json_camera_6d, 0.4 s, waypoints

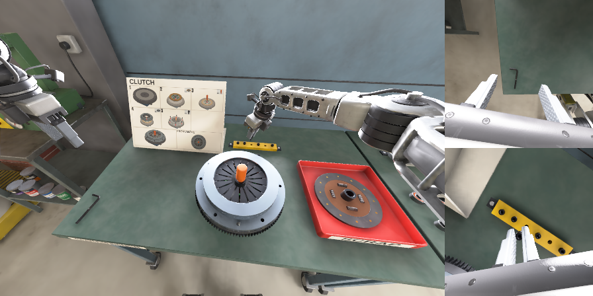R 125 -57 642, -16 55 82, 77 -45 45, 12. L -419 -25 396, 0 71 70, 94 24 -24, 72. Base. Head 0 45. Camera 494, 0 -71 -71
{"right": {"position": [0.125, -0.057, 0.642], "rotation": [-0.619, -0.702, 0.352, 0.770, -0.452, 0.451], "gripper": 0.012}, "left": {"position": [-0.419, -0.025, 0.396], "rotation": [0.341, -0.662, 0.667, 0.940, 0.237, -0.245], "gripper": 0.072}, "base": [0.000, 0.000, 0.000], "head": [0.001, 0.786]}

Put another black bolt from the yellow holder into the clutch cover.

{"right": {"position": [0.048, -0.051, 0.525], "rotation": [-0.800, -0.558, 0.220, 0.566, -0.580, 0.586], "gripper": 0.000}, "left": {"position": [-0.419, -0.025, 0.396], "rotation": [0.341, -0.663, 0.667, 0.940, 0.237, -0.244], "gripper": 0.072}, "base": [0.000, 0.000, 0.000], "head": [0.001, 0.786]}
